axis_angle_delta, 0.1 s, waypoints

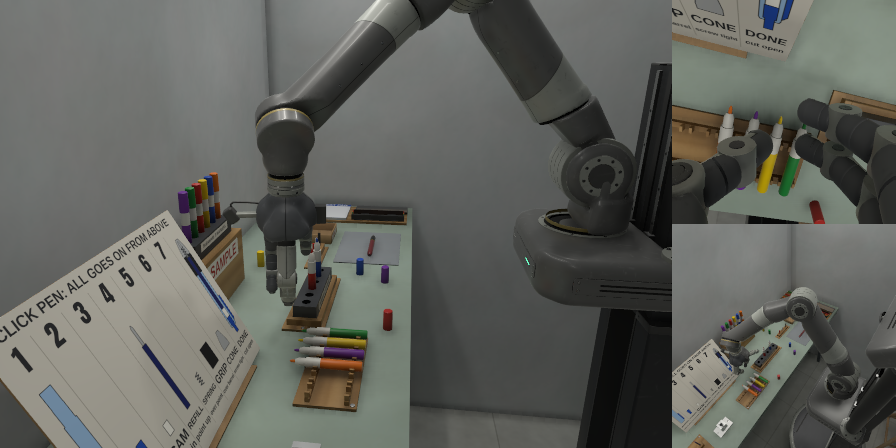R 574 156 133, 3 -6 -100, 21 -98 7, 17, tips 0 -21 176, 30 19 178, 0 19 178, -30 124 157. Base. Camera 365 950 522, 15 -94 -32, -99 -15 -1

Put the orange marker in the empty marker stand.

position: -2.7 6.2 -5.0; rotation: -0.54 0.63 -0.56 21.8; gripper: 1.8; thumb: 0.0 0.0 0.0; index: 0.0 0.0 0.0; middle: 0.0 0.0 0.0; ring: 0.0 -0.1 0.1
base: 0.0 0.0 0.0
